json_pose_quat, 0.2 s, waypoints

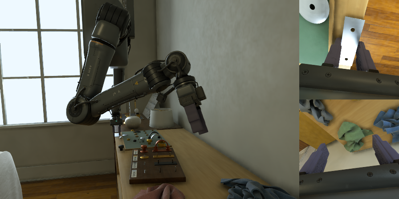R 285 -480 299, 21 -39 -90, 42 86 -27, 94. L -20 702 12, 0 0 -100, -100 -8 0, 33. Base. Camera 87 -1114 448, 9 99 -9, 100 -9 -3
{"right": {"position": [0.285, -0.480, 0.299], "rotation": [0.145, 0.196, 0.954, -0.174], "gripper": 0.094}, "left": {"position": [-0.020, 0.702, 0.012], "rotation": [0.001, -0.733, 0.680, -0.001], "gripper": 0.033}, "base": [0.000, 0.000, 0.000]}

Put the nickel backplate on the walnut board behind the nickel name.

{"right": {"rotation": [0.146, 0.196, 0.955, -0.171]}, "left": {"position": [-0.011, 0.694, 0.061], "rotation": [-0.001, -0.734, 0.680, 0.001], "gripper": 0.000}}
